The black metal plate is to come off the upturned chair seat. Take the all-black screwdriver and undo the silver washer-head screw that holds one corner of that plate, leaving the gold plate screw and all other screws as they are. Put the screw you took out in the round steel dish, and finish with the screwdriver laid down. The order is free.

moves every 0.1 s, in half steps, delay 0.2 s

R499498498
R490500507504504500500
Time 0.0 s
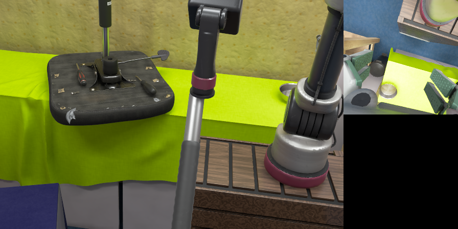C533 R636621527500600500401500515112

R480506522512512501500
R466512538517520502500
R456518550522526504500
R444522561525530509500
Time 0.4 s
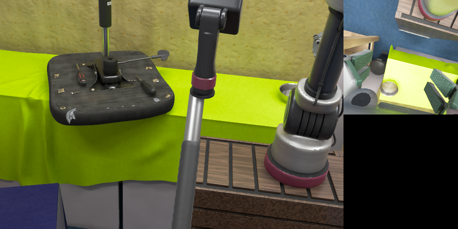C533 R632623532499600507403498522112

R434524567528534515500
R428526570527538517500
R423528568526540523500
R419528565523538526500
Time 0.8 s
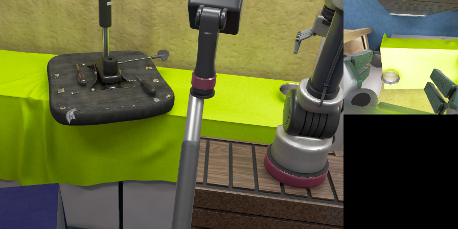C533 R620629546495597524411485544112

R417526562521538527500
R414526556518538529500
R414526555514538531500
R412528551513538534500
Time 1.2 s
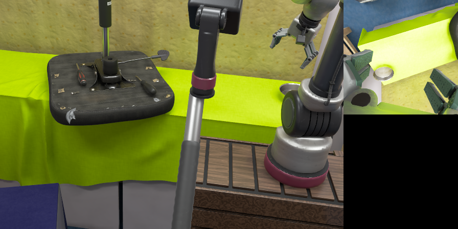C533 R603635559487591539431463563112

R410528548512536535500
R406528545511532533500
R403528544510528531500
R407528538510520527500
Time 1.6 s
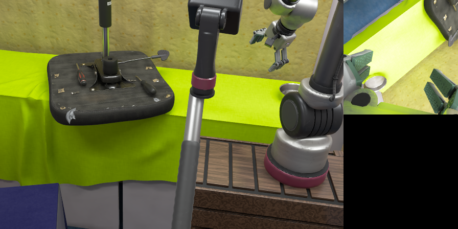C533 R585641570479584550460446574112

R413526532509512522500
R416524526510508519500
R419522522511506517500
R414522521509508518500
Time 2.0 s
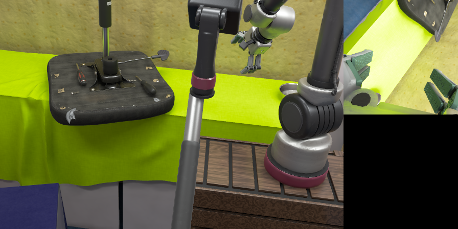C533 R568648578472577558478436574112

R407524520508512523500
R403526517507518530500
R405528516504524537460
R410528514502528542460
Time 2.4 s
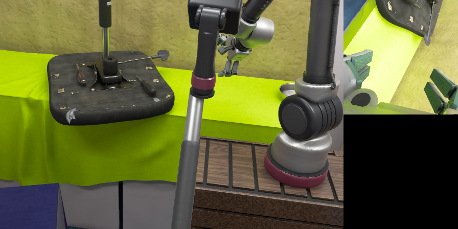C533 R550654583467569565496430571112

R415528511500528543460
R420528506500526543500
R423528504500526543460
R426526501500526543479
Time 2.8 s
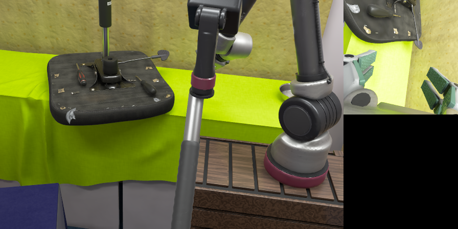C533 R532660586462558572530434569081

R428526500501524545500
R430528496499522546500
R432528495499520546500
R435528492502518546500
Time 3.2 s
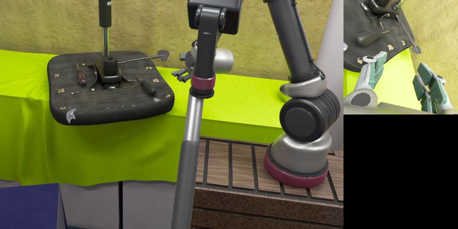C533 R517666586460546579561449561061

R436528491502516546500
R443526490501514545500
R447522490502512542500
R456520489503510539500
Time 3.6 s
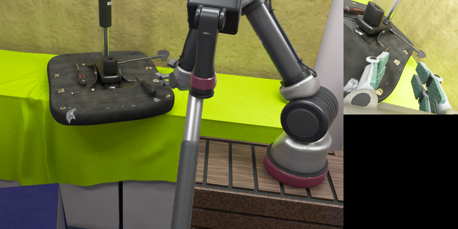C533 R504673585457533584581473552060

R465516489503508532500
R479510491502504521500
hold
hold
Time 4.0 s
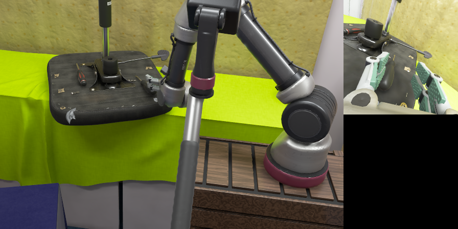C533 R496677583456521587588492546060

hold
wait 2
R501492497
hold
hold
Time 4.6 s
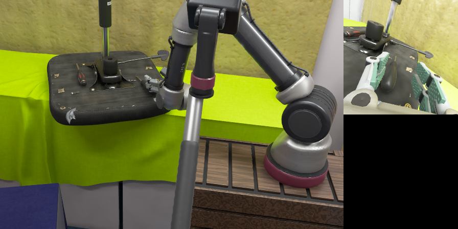C533 R496677583456521587588492546060

hold
R493510499507500501489
R483524502513500502500
R480532506515500503500
R481528508515500503500
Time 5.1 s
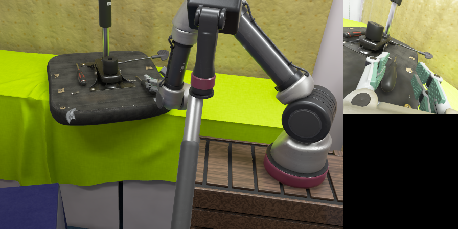C533 R494678583456518588588491546060

R487524509
R491516509
R497508506
R500500500
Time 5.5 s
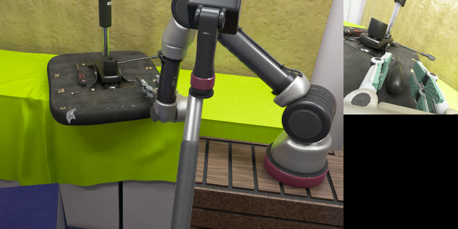C533 R491684585456511589588489545049

hold
R501496497500500500460
R501496497500500500460
R502496499500500500460
R502496499
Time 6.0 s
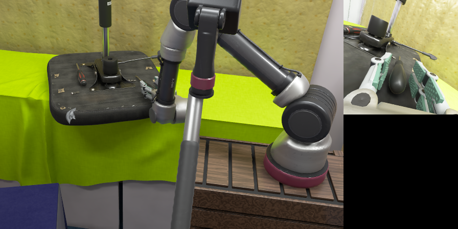C533 R490685586456511589588489545049

R502496499500500500460
R501496497500500500490
R501496497501500502490
R501496497501500502490
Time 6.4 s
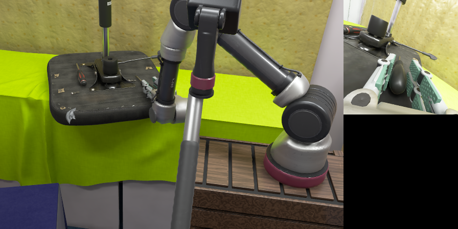C533 R490685586456511589588489545033

hold
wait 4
R503482494
R505466488500498500500
R506448486493492495500
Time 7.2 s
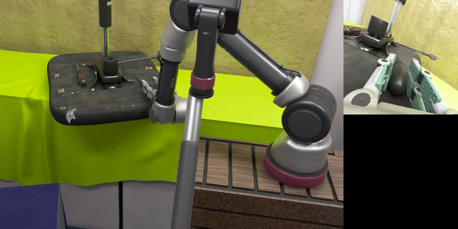C533 R490685586456511589588489545033

R506436486485488488500
R508424485478484480500
R507418483474478473500
R504420482473474471500
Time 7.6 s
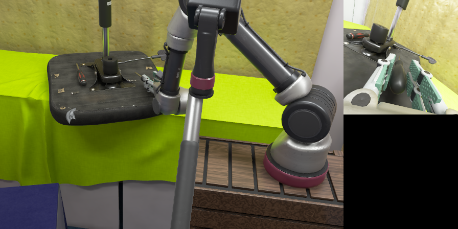C533 R491674583451520585585488552033

R500428482478472471500
R493436483482468471500
R487440484484468470500
R484448486487468471500
